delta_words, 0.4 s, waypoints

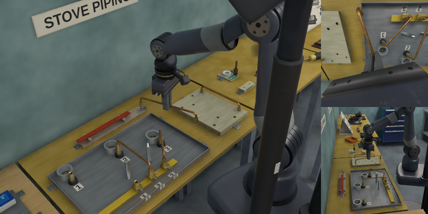R -11 693 967, 0 100 1, -49 0 -87, 6. Base. Camera 842, -3 59 81, 100 5 0

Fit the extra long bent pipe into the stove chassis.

R left 106 up 1 near 98 ccw 9 close 5 B500500500
